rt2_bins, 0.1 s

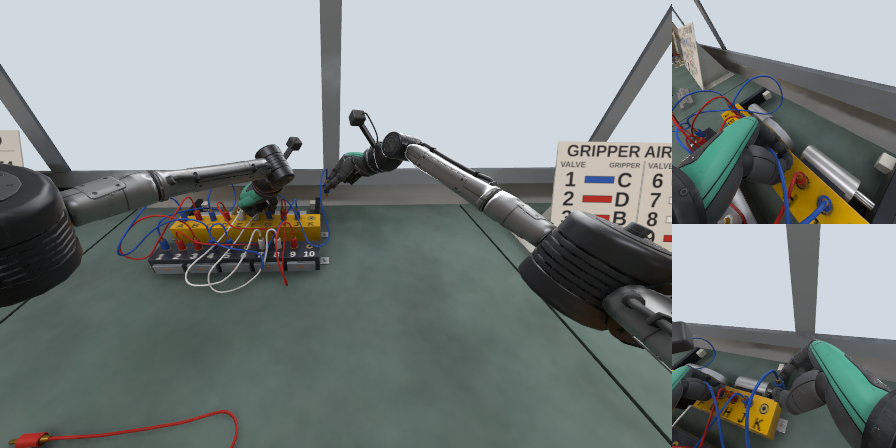R 769 -13 149, 0 69 -72, 100 0 0, 3, tips 16 32 124, 17 56 126, 7 45 63, -10 43 56, -22 42 51. L 753 147 79, 33 -16 -93, -43 -90 0, 0, tips 16 -43 122, 18 -48 123, 7 -45 62, -10 -43 56, -22 -42 51. Base. Camera 193 -6 430, 81 -4 -58, -4 -100 1

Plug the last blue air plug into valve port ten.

0 128 128 128 128 128 128 255 128 128 128 128 128 128 128 128 128 128 128 128 128 128 128 128 128 128 128 128 128 255 127 134 132 127 121 133 128 128 130 129 129 129 128 128 128 128 128 128
